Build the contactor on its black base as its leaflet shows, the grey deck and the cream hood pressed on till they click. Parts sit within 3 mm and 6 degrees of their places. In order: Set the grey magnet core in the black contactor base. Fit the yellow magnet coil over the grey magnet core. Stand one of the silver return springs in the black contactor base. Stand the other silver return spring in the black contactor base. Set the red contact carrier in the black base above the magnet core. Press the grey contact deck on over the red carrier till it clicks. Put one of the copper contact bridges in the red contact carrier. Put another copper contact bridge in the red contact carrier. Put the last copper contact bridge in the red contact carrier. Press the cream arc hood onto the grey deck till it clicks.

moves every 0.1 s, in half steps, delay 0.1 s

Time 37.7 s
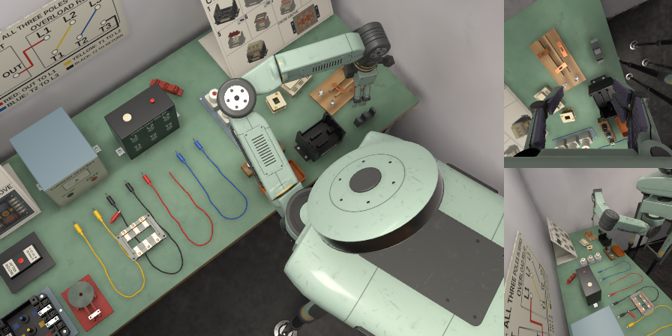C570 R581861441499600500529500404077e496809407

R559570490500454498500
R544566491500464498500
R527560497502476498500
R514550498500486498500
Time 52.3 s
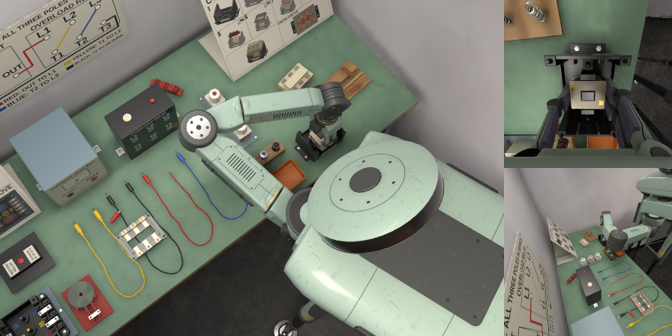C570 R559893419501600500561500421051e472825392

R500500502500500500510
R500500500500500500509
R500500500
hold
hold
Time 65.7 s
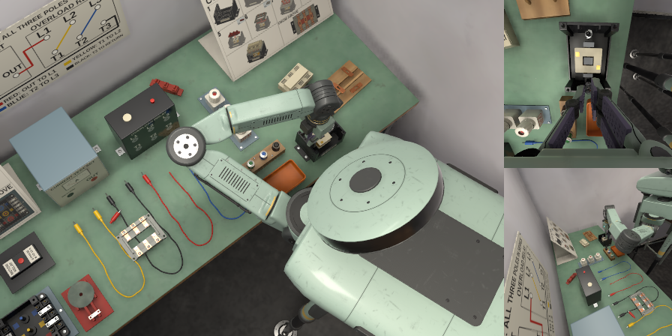C570 R550879413500600500563500422010e466820380

hold
R500504500
hold
hold
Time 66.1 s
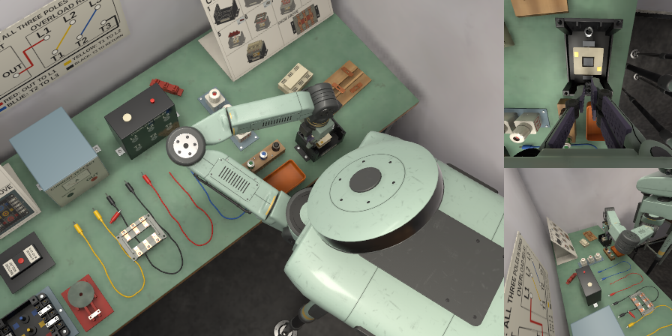C570 R550882413500600500563500422010e465821380

R500500500500500500510
R500500500500500500508
hold
hold
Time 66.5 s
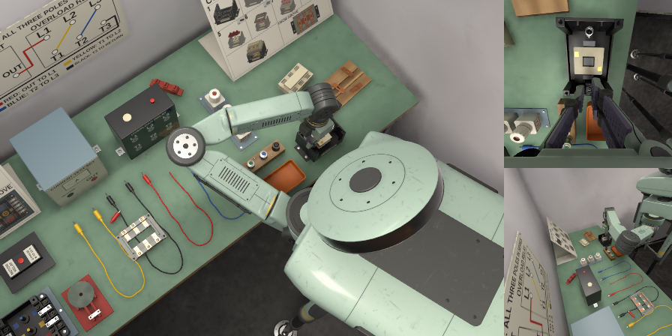C570 R550882413500600500563500422015e465821380

hold
hold
hold
R495474503500502500500
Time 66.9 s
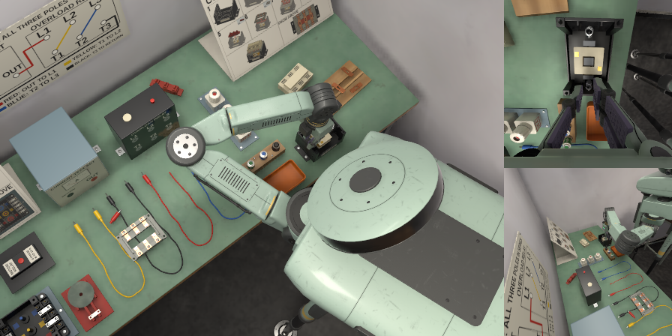C570 R550882413500600500563500422018e465821380

R486450510500506500522
R457448527500516500500
R425468546500528500500
R398486564498538500500
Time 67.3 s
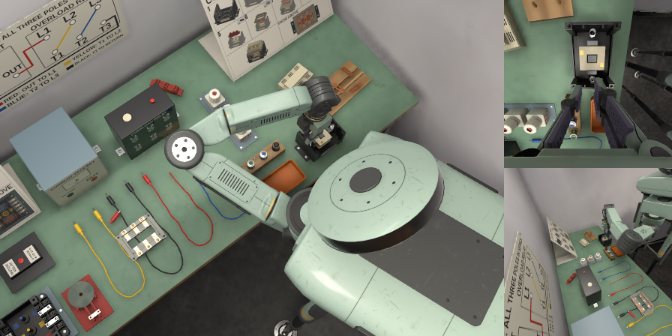C570 R546874415500600501559501419023e464819377

R384496571498544502500e473526455
R378500574500544502500e480510454
R376500572502544502500e484510463
R372502571502544500500e489500468
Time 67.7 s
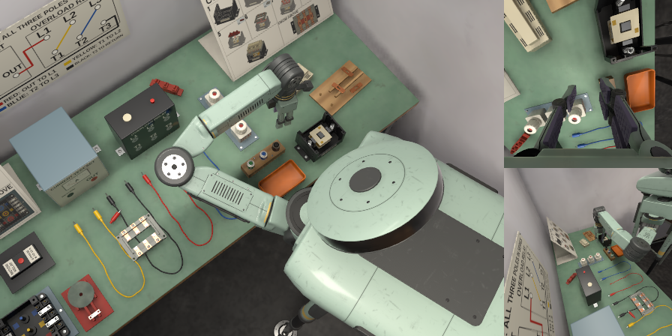C570 R524872428501600499534499406040e459825367

R372502569502542500500e494494477
R369500565502538502500e495498483
R366500560502534502500
R367502556502532502500
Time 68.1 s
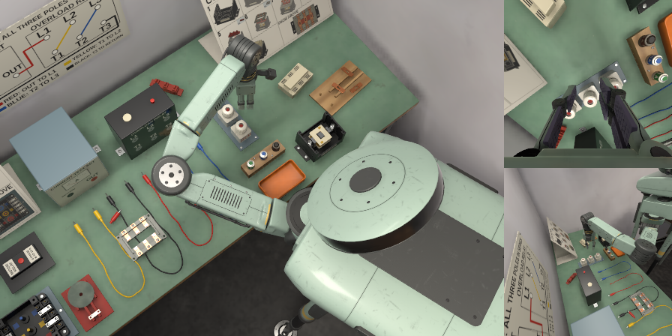C570 R498872442501600500505500400040e457826363

R367502552502530502500
R366500548502528502500
R367500544502524502500
R371502541502522502500
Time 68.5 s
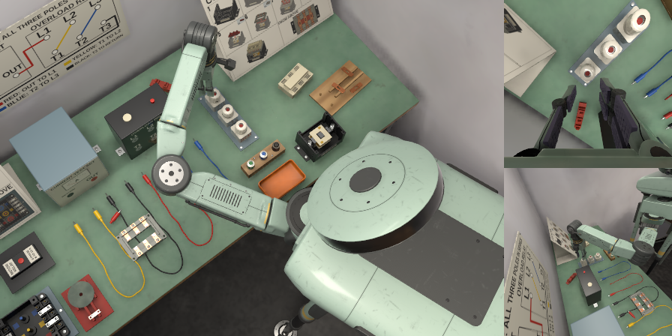C570 R471872452501600500484500401040e457828365

R382504539502520502500
R403512532502518502500
R425520526501514504500
R453532516501508504500
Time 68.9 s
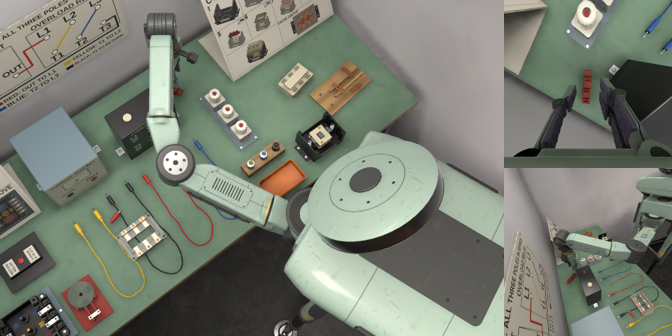C570 R447873459502600500470500405040e459829372

R474538510502504502500
R489536504
R496526501
hold
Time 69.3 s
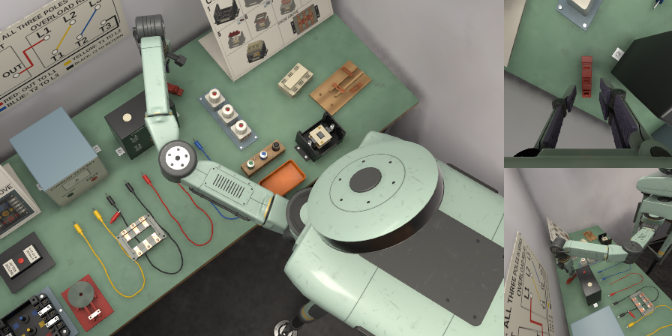C570 R440880462501600500466500406040e460832374

hold
R500500502
hold
hold
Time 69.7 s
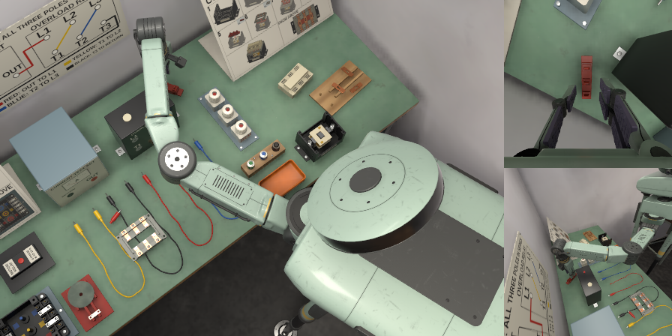C570 R440881462500600500466500406040e460833374

hold
R502518502
R501536504500502500500
R501548504
R500546502
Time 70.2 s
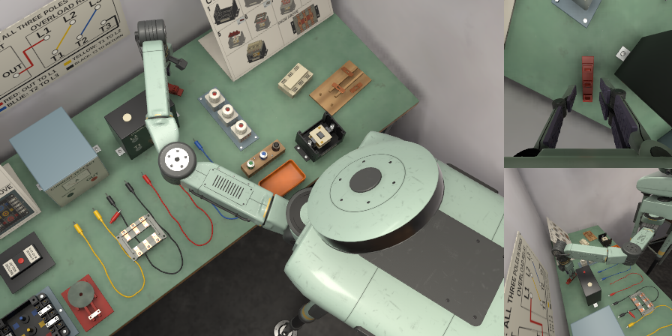C570 R440886462500600500466500406040e460835374

R500544502
R500542500
R500532500
R500524500500500500475
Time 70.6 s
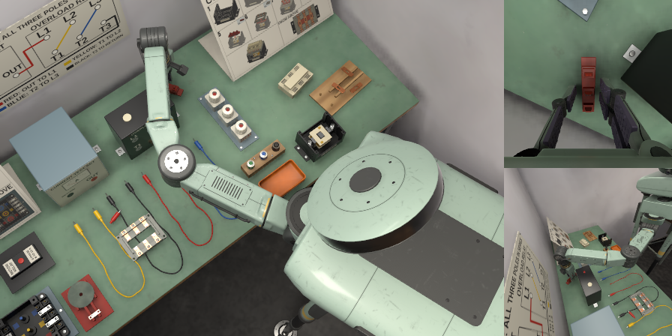C570 R440895463500600500465500406040e459839374

R500512500
hold
R500502500
hold
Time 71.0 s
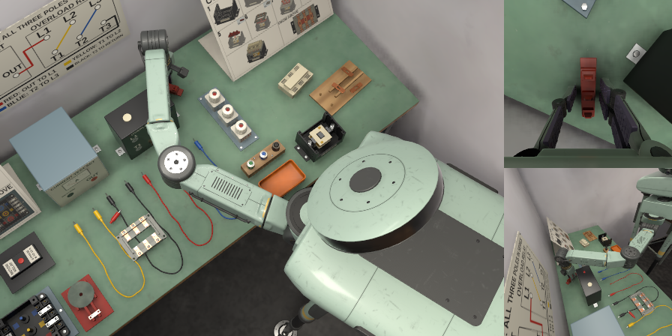C570 R440897463500600500465500406040e459841374

hold
hold
hold
hold
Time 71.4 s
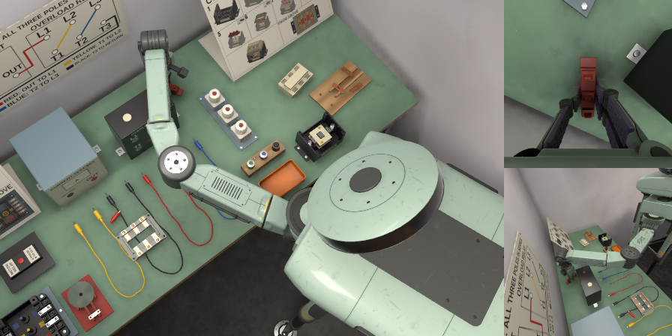C570 R440897463500600500465500406024e459841374

R500472500
R500442500
R500412500
R507406497
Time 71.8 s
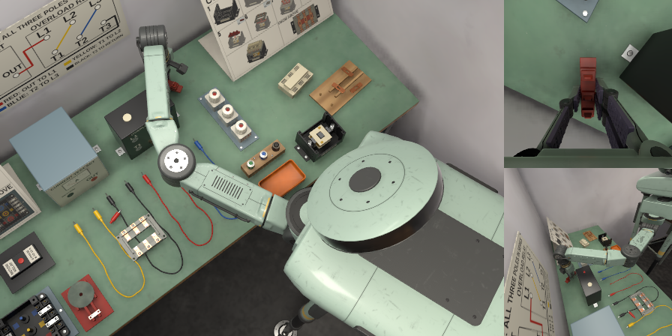C570 R440890463500600500465500406024e459838374

R524404492500494500500
R546418481500488500500
R576448470498480500500
R600478462498476500500e485494457
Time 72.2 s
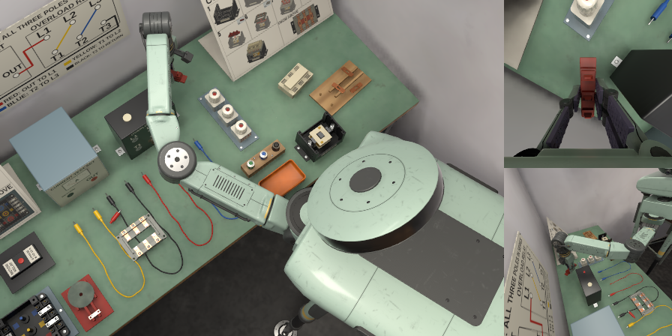C570 R446872460500600501471501404024e460829373

R622494454498470500500
R628500451498468498500
R632500450498468498500
R630500451498468498500
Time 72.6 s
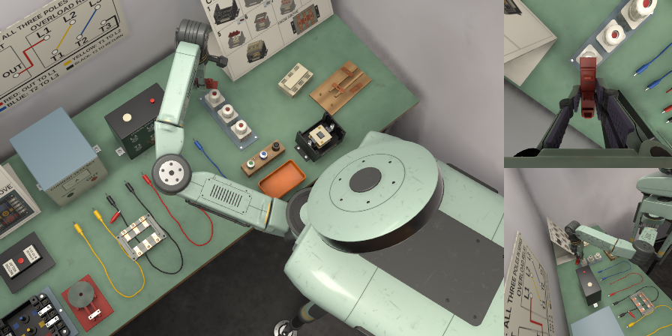C570 R471871451499600501491500400024e457827364

R632500450498466498500
R632500450499466496500
R634500450500468498500
R634500450500468498500
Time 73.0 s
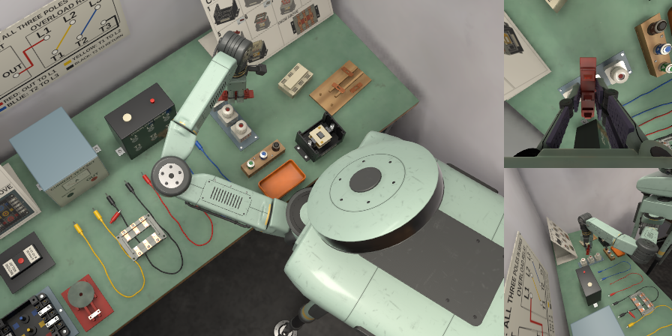C570 R498871441499600500515500401024e457824362

R632500452498468498500
R634500450498466498500
R634500450498466498500
R634500450500468498500
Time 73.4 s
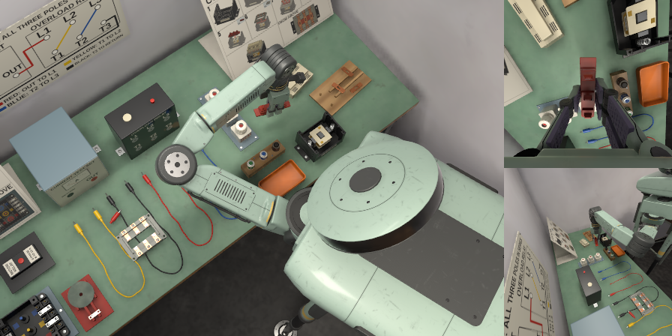C570 R525871432499600500537501407024e460818367

R623500456500470498500e536486565
R610500460500474498500e536506573
R591506467499478496500
R576512472498482498500
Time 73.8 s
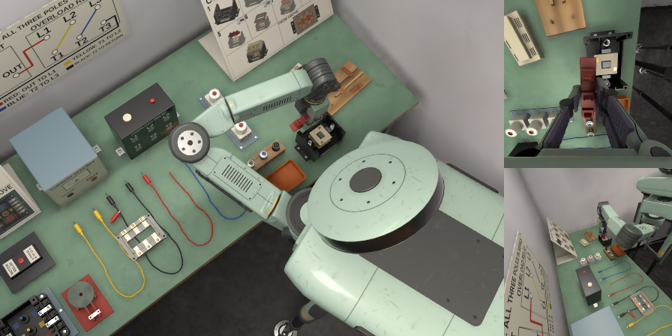C570 R549871423499600501555501416024e468813380

R552522481500486498500e523512541
R532530489500492498500e510538536
R513530494e500540522
R506522499
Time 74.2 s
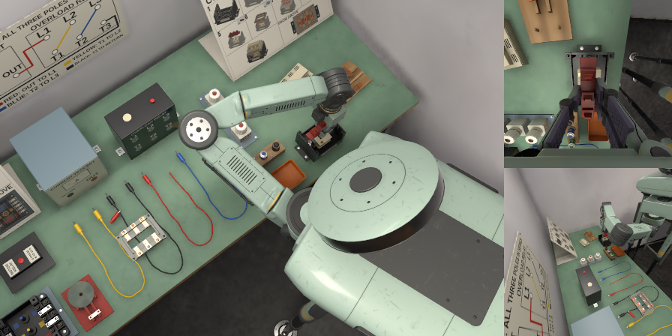C570 R558876419500600500562500421024e473815389

R502510500
hold
hold
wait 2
R500516500
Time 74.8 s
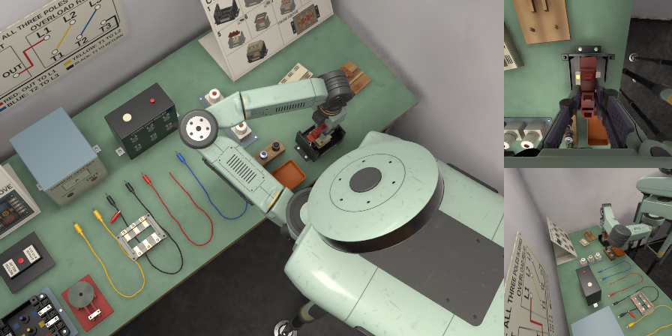C570 R559878419500600500562500421024e473818390

R498530500
R498532498
R500522500
R502512500
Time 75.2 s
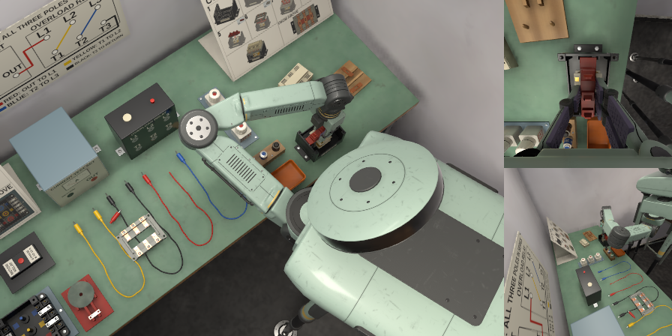C570 R558883419500600500561500421024e473820391

hold
hold
hold
R500500500500500500510
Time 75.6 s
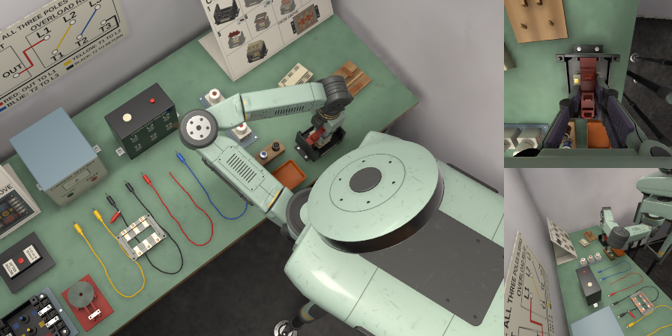C570 R559884419500600500562500421024e473821391

hold
hold
hold
hold
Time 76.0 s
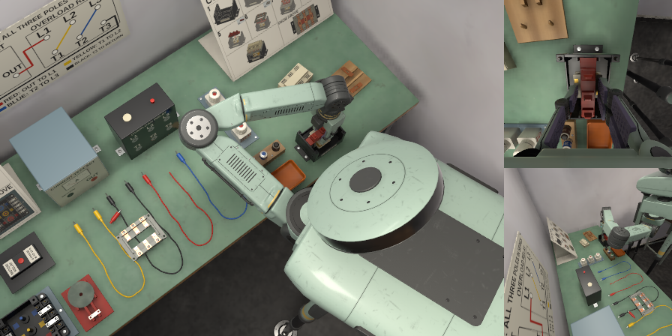C570 R559884419500600500562500421034e473821391

hold
R496472499
R487446496500500500540
R459438491500500500540
R426452481500500500540
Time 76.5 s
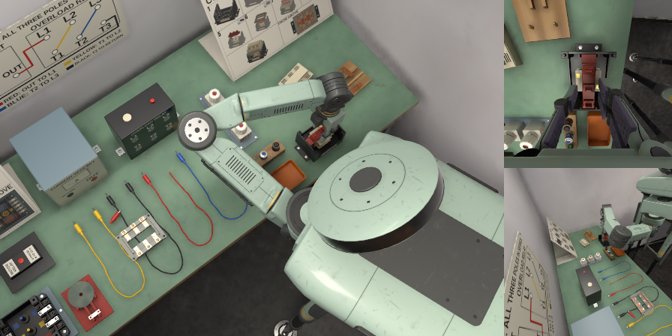C570 R557878419500600501561500421038e472818389

R393472473500498500540
R372490468500500500540e429542372
R360500464500500502540e433554359
R360502464500500502540e451532346
